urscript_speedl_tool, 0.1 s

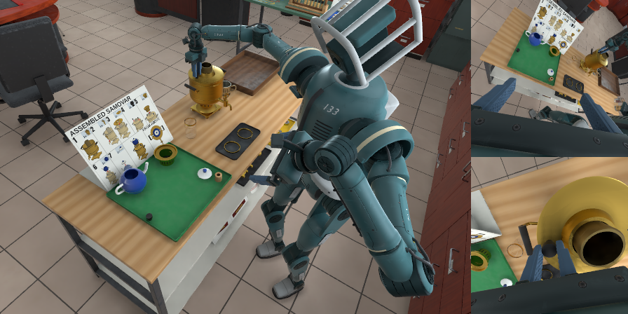R -137 788 1327, 1 100 -1, 56 0 83, 24. L 113 523 505, -50 66 56, 44 -36 82, 110. Base. Camera 1056, 5 72 69, 100 -7 0

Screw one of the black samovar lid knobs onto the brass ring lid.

speedl(in_tool([0.000, 0.000, 0.000, 0.00, 0.01, 1.95]), a=5) # right
rq_move(227) # right
speedl(in_tool([0.000, 0.000, 0.000, 0.00, 0.00, 0.00]), a=5) # left
rq_move(0) # left
set_base([0.000, 0.000, 0.00])
